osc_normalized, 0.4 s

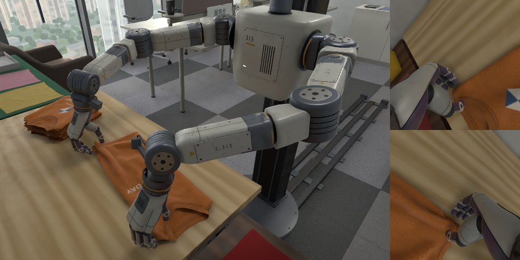R 667 -246 838, -40 2 -92, 92 -4 -40, 37, tips 15 21 124, 21 73 125, 4 73 125, -13 74 122, -28 76 110. L 693 163 840, -37 2 -93, -93 5 37, 38, tips 15 -20 124, 21 -74 125, 4 -74 125, -12 -74 122, -28 -76 110. Base. Camera 897 537 1387, -55 -63 -55, -75 66 0

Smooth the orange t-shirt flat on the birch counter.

[0.010, 0.007, 0.196, 0.002, -0.187, 0.093, -0.02, -0.001, -0.028, 0.000, 0.000, 0.025, 0.000, 0.000, 0.025, 0.000, 0.000, 0.028, 0.000, -0.001, 0.035, 0.000, 0.001, -0.015, 0.214, -0.008, -0.180, 0.001, -0.05, -0.001, 0.031, 0.000, 0.000, -0.033, 0.000, 0.000, -0.034, 0.000, 0.000, -0.036, 0.000, -0.001, -0.033, 0.000, 0.000, 0.000, 0.000]
